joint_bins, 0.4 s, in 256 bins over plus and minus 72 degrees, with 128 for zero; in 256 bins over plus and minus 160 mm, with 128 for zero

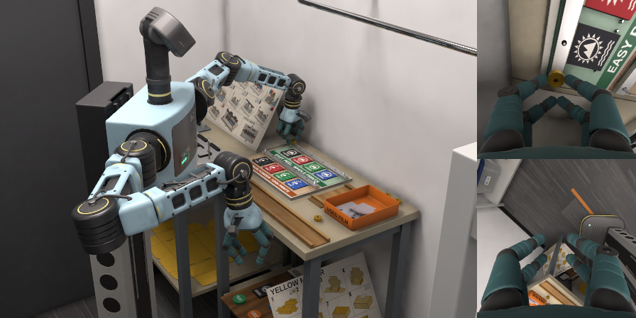R joints 89 88 -78 137 90 -91 -131, 364 -298 191, 17 0 -98, -98 0 -17, 30, tips 19 -23 131, 19 23 131, -19 23 131, -19 -23 131. L joints 31 93 -60 59 -77 69 -158, 281 715 32, -8 5 -100, -54 -84 0, 22, tips 18 19 131, 19 -20 131, -19 -7 127, -19 8 127. Torso joints 734. Base. Camera 636 -1456 1018, -22 87 -44, 97 24 -2

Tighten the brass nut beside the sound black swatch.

128 128 128 128 128 128 128 69 128 128 128 128 128 128 128 128 128 128 128 128 126 128 130 128 134 132 200 58 128 129 128 128 128 128 128 121 130 128 134 130 128 128 128 128
